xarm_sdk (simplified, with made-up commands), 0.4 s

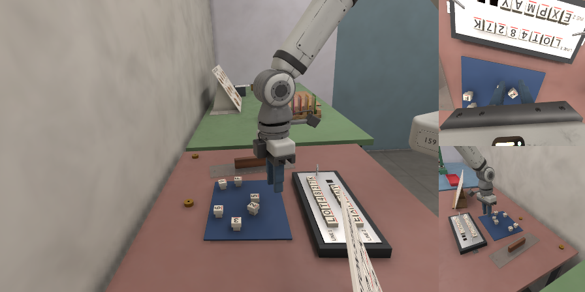R 626 -76 81, 0 0 -100, 12 99 0, 28. Base. Camera 894 394 397, -27 -89 -37, -94 32 -9
arm.set_servo_cartesian([625.6, -75.8, 81.2, -179.9, -0.2, 172.9])
arm.set_gripper_position(219)
base.move(0.0, 0.0, 0.0)

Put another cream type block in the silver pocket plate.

arm.set_servo_cartesian([673.7, -82.5, 69.4, -180.1, 0.1, 206.0])
base.move(-0.1, 0.0, 0.0)
